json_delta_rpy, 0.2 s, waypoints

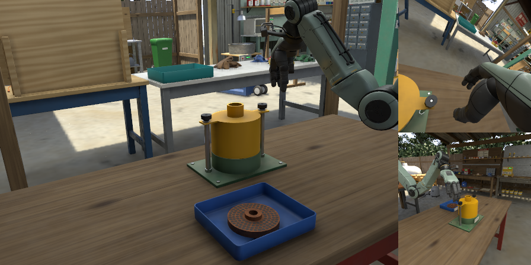R 686 -149 252, 0 0 -100, 62 -78 0, 67, tips 19 13 148, 30 99 150, 8 99 150, -13 49 79. Camera 217 865 459, 60 -74 -32, -79 -62 -4

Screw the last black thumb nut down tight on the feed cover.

{"arm": {"position": {"x": 0.2, "y": -1.0, "z": -1.1}, "thumb": {"thumb_x": 0.0, "thumb_y": -0.3, "thumb_z": 0.0}, "index": {"index_x": 0.1, "index_y": -0.2, "index_z": -0.6}, "middle": {"middle_x": -0.5, "middle_y": 0.1, "middle_z": -0.8}, "ring": {"ring_x": 0.0, "ring_y": 0.2, "ring_z": 0.5}}}
